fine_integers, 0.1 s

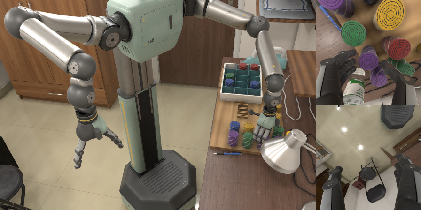R 420 -525 1187, 0 0 -100, 0 100 0, 126, tips 0 -75 145, 23 74 147, 0 74 147, -23 74 147. L 588 239 855, 1 0 -100, -10 99 0, 61, tips 0 40 145, 23 -38 147, 0 -38 146, -23 -38 147. Base. Camera 1081 -757 1880, -63 47 -61, 64 76 -7
42035,-52464,118670,1,-31393,-33,12610,0,-7531,14509,2303,7363,14674,0,7364,14674,-2303,7364,14674,58810,23858,85456,-1613,31320,27,6050,0,4012,14477,2303,-3782,14653,0,-3808,14642,-2303,-3769,14671,0,0,0

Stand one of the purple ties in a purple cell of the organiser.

42022,-52454,118680,-3,-31401,-15,12610,0,-7528,14510,2303,7360,14675,0,7361,14675,-2303,7360,14675,58794,23774,84777,-1603,31306,11,6031,0,3938,14472,2303,-3816,14657,0,-3868,14640,-2303,-3717,14667,3,-8,-1
